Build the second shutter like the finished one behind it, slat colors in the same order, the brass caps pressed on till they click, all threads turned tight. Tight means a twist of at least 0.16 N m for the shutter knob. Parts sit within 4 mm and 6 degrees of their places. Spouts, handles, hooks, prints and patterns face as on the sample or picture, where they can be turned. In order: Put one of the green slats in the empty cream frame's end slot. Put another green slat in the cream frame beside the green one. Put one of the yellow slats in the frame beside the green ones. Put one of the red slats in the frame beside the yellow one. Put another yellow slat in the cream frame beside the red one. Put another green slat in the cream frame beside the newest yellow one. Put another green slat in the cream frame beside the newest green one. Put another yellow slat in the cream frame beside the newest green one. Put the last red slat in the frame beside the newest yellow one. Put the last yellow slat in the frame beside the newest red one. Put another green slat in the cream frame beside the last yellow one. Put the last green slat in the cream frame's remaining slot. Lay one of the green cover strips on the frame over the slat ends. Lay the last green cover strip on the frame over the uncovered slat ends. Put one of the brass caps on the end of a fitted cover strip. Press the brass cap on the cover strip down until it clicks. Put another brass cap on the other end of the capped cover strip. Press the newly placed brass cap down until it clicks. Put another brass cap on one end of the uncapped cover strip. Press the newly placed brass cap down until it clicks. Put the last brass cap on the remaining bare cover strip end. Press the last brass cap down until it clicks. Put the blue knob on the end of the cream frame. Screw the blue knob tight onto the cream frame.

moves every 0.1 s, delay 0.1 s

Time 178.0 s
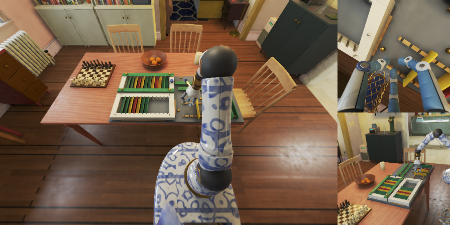C557 R533672380481598500598519500022t500481647i517510646m484510646e530556321 E500557

R543505497500500487500
R535510497500500489500
R522512498500500493500
R511512499500500496500
R503507500
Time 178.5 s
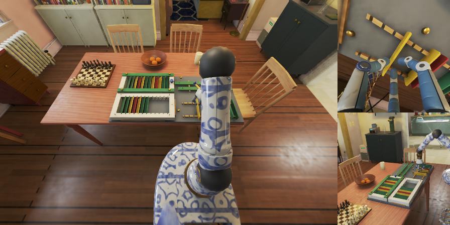C557 R552676378499600500600501500022t500481647i517510646m484510646e530558322 E500557

hold
hold
R500500500
R500501500
R501505500
R501509500500501500500
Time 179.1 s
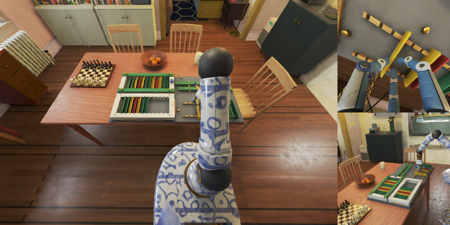C557 R552678378500600500600500500022t500481647i517510646m484510646e530559323 E500557

R500513500
R500514500
R501513500
R500510500
hold
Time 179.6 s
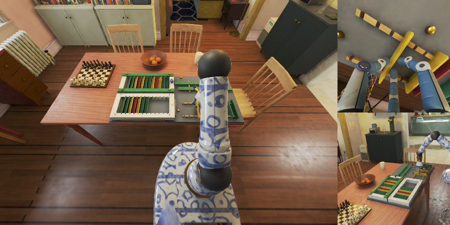C557 R552684378500600500600500499022t500481647i517510646m484510646e531562326 E500557

R500501500
hold
hold
Rt500503500i498499500m502499500
Rt500505500i496498500m504497500
Rt500505500
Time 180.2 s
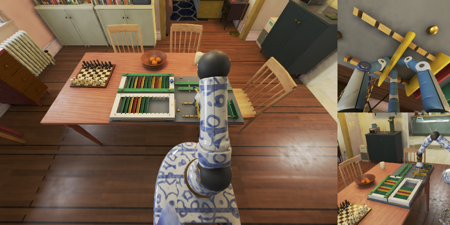C557 R552686378500600500600500499019t500483647i516509646m485509647e531563327 E500557

Rt500505500i496497500m504497500
Rt500505500i496497500m504498500
Rt500501500i496497500m505497500
Ri500499500m505497500
Rm505496499
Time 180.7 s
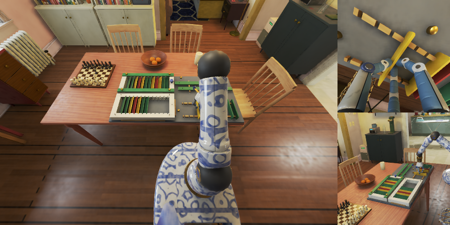C557 R552685378500600500600500499009t500487647i511507647m490507647e531563327 E500557

Rt500500499m506496499
Rt500512494i486492492m513491491
Rt500522488i475486482m524485480
Rt500529482i469482474m529481471
R500499500t500527482m528482473
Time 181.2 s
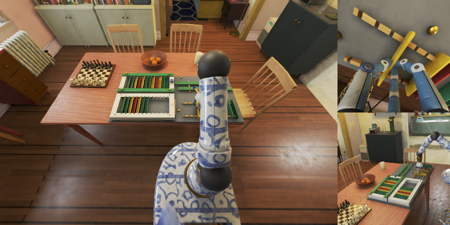C557 R552686378500600500600500499001t500488646i507505645m496505646e531563327 E500557

R500494500m528482472
R500486500
R500473500t500526483
R497464500499500501500
R484465501499500505500
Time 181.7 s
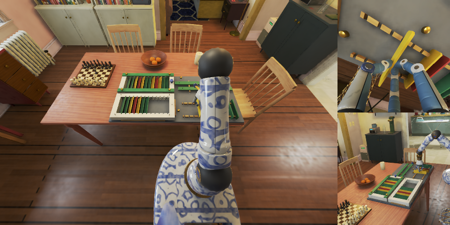C557 R552677378500600500600500499001t500489646i506505644m496505646e530560324 E500557

R470472503499500509500
R458485504499499512500
R450496505499499514500
R448501505499500516500
R448502505499500516500
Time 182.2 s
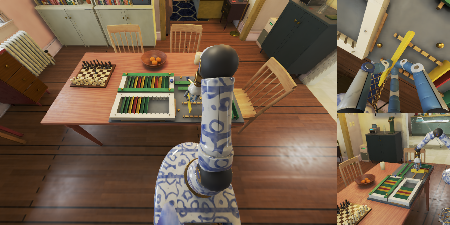C557 R531667380481598499598519500001t500489646i506505644m496505646e530555319 E500557

R448502505499499516500
R447502505499499517500
R448502505499500517500
R448503505499500516500
R447503505500500516500
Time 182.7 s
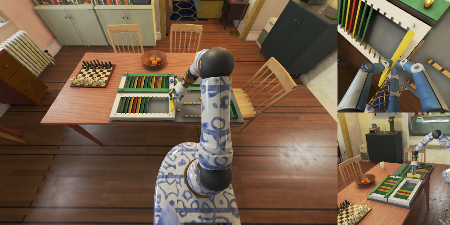C557 R502668383453588496588547500001t500489646i506505644m496505646e530559323 E500557

R448505505500500515500
R456511503500500512500
R464516501500500508500
R475516500500500504500
R486513499500501502500
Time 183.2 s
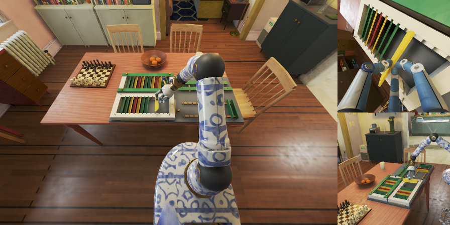C557 R478673384436577495577564500001t500489646i506505644m496505646e529567330 E500557

R494507500
R499502500
hold
R500500500
R500501500
R498504500499501501500
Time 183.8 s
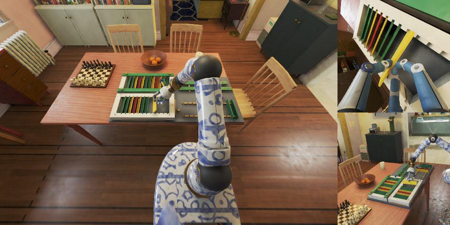C557 R475675384435576496576565500001t500489646i506505644m496505646e528569331 E500557

R495507500498502503500
R494508500498501502500
R495507500
R496505501
R497503502501501500500
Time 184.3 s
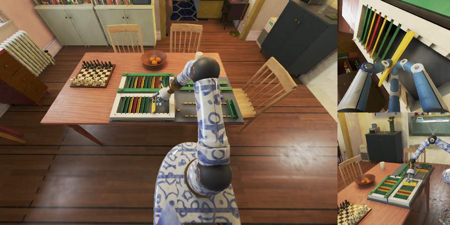C557 R473679384434575495575566497001t500489646i506505644m496505646e528572333 E500557

R497503501502502500500
R497504499503502500500
R496505499502502500500
R494507499502502500500
R491510499
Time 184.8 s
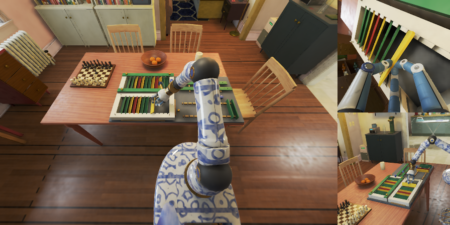C557 R471681384433575499575567497001t500489646i506505644m496505646e528573334 E500557

R490512499
R491511499
R493508500
R496505500
hold
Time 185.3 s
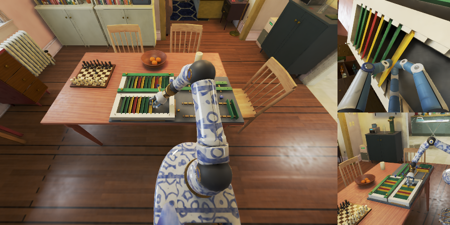C557 R467686384434575500575566497001t500489646i506505644m496505645e526577336 E500557

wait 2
Rt500514492i485490489m515489488
R501499500t500499500i499500500m501500500
Ri501500500m499500500
R501499500t500499500i501501500m499501500
Rt500499499i501501499m499501499
R501498500t500498499i502501499m498501499
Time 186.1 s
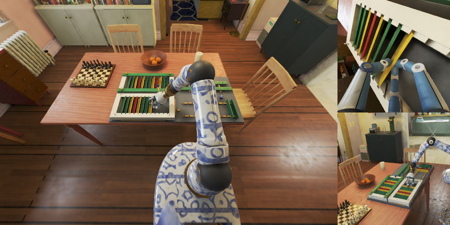C557 R466687384434575500575566497005t500486647i508506645m494506646e526577336 E500557

R504494500t500494500i506502501m491503500
R509489500i506502501
R517481499t500497501i505502502m492502501
R526474499i503502501
R535474499500500497500i502501501
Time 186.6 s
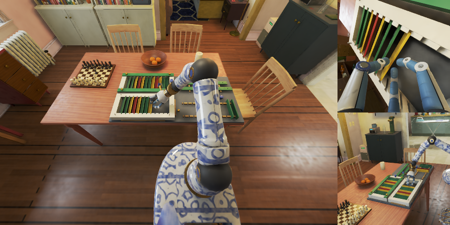C558 R471682384434575500575566497019t500480647i514509646m486509646e528573334 E500557

R542480498499499494500
R548488498499499492500i501500500
R551495498500500491500
R552498497500500490500
R552499497500499489500
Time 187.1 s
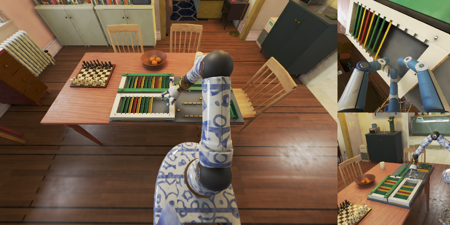C557 R494673383442581501581558497022t500481647i516509646m484510647e534563327 E500557

R552499497500499489500
R551499497499499490500
R552499497499499490500
R552499498500500489500
R552499497500500489500
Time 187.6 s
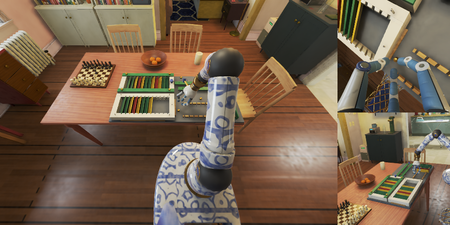C557 R523673382458591500591542498022t500481647i516509646m484510647e538559324 E500557

R551499497500499489500e502499499
R551499497500499489500
R550499497500500489500
R551499497500500489500
R552500497500500489500
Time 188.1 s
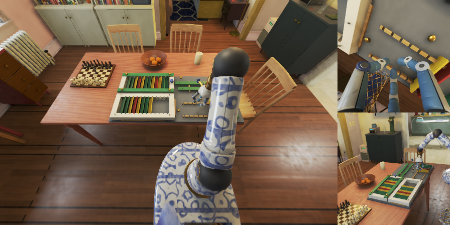C557 R551672380476597500597524498022t500481647i516509646m484510647e541559323 E500557

R551500497500500490500
R550500497500500490500
R546504498500500490500
R538509498500500491500
R524511499
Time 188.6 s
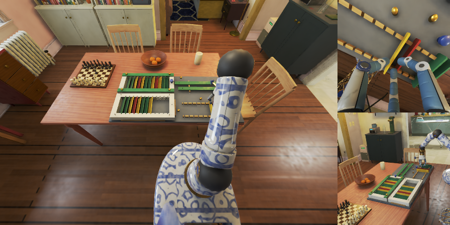C557 R579673379495600500600505498022t500481647i516509646m484510647e546561325 E500557

R510512499500499498500
R503507500
R500502500500500499500
hold
hold
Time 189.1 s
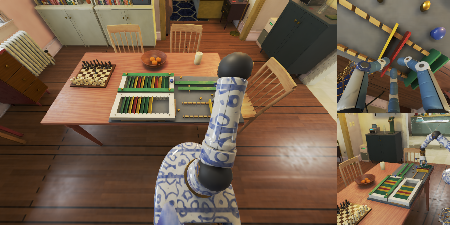C557 R586678378500600500600500499022t500481647i516509646m484510647e547565327 E500557

R500505500
R501510500
R501514500
R501514500
R501513500501501499500
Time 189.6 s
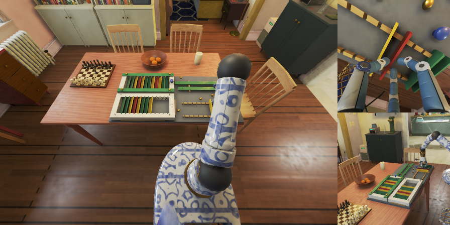C557 R586681378500600500600500499022t500481647i516509646m484510647e548567329 E500557

R500510500
R499505499500500500500
hold
R501500500
hold
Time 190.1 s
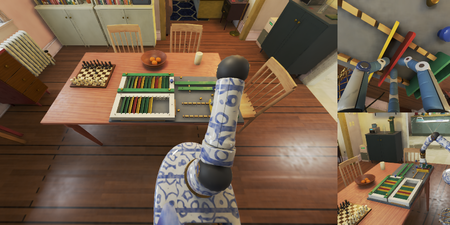C557 R586686378500600500600500498022t500481647i516509646m484510647e549569330 E500557

Rt500504500i498499500m502498500
Rt500506500i496498500m504497500
Rt500506500m504497500
Rt500506500i496498500m505498500
Rt500506500i496497500m505498500
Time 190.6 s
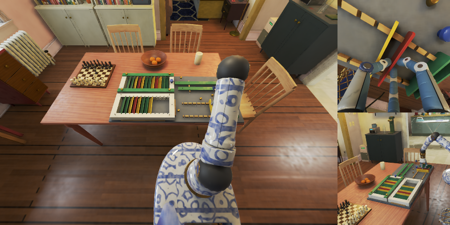C557 R587686378500600500600500498014t500486647i513508646m487507647e549569330 E500557

Rt500501499i496497500m505497499
Ri500499500m505496499
Ri501500499m505496499
Rm505496499
Rt500502499i498499499m502498499
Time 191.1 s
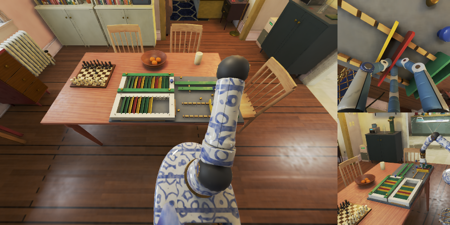C557 R587686378500600500600500498008t500486647i511507647m492506647e549569330 E500557

Rt500512494i485491492m513491490
Rt500522488i474485482m524485480
R500499500t500528482i471482475m529481472
R500493500
R500485500t500526483
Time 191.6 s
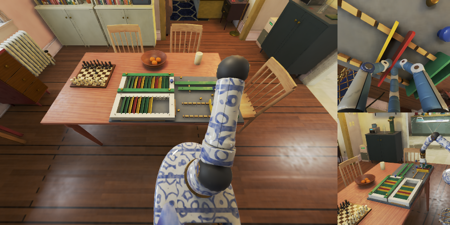C557 R587686378500600500600500498001t500489646i506505644m496505645e549569330 E500557

R499473500
R496463500500500501500
R482465501500500504500
R467472502499500507500
R455485503499499509500
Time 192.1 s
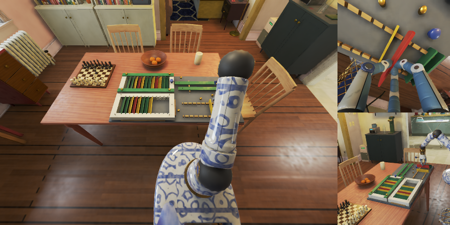C557 R583671379498600501600502498001t500489646i506505644m496505645e546561324 E500557

R449496504499499511500
R447501504499500512500
R446501504499500512500
R446501504499499512500
R446501504499499512500
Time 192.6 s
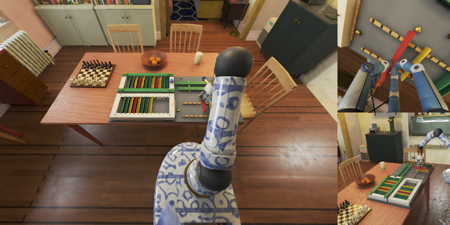C557 R555668380479598499598521499001t500489646i506505644m496505645e541557322 E500557

R447501504499500512500
R446501504500500513500
R446501503500500512500
R447501503499499512500
R447502504499499512500
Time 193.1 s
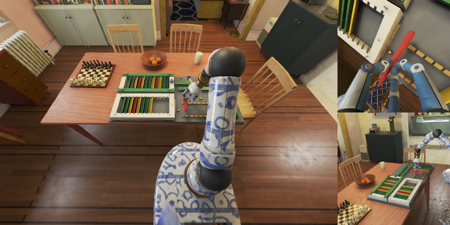C557 R525668382458591498591542500001t500489646i506505644m496505645e537558323 E500557

R447502504500500512500
R446501504500500512500
R448503503500500512500
R455510503500500509500
R463516501500500506500
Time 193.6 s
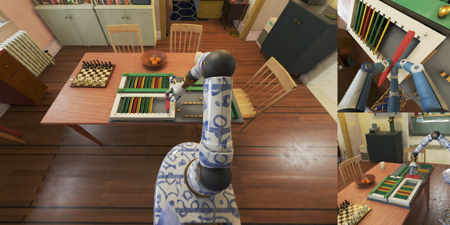C557 R495669384440580496580560500001t500489646i506505644m496505645e534563327 E500557

R474516500
R485512500
R494507500
R499502500
hold
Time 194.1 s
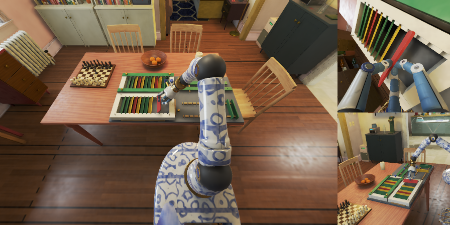C557 R483675384436577495577564500001t500489646i506505644m496505645e531569331 E500557

hold
R498504500499501502500
R496508499498502504500
R495509499
R495507500
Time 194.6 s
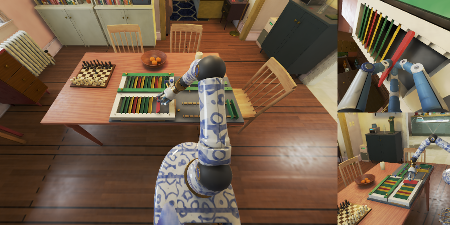C558 R482678384433574495574567498001t500489646i506505644m496505645e532570332 E500557

R495505501
R497503502501501500500
R498503501502502500500e497500500
R498503499503502500500
R495505499502502500500i473483476
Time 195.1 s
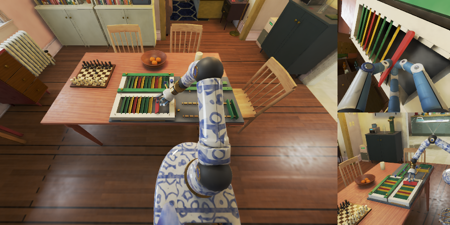C557 R479680384433574498574567498001t500489646i506505644m496505645e531572334 E500557

R494507499502502500500
R492510499
R490511499
R490511500
R492509499
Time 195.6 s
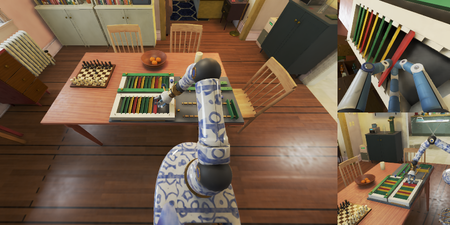C557 R475685384433574501574567498001t500489646i506505644m496505645e530574335 E500557

R496504500
R499501500
hold
hold
Rt500520488i479487483m522485481
R501499500t500507497i492495496m508495495
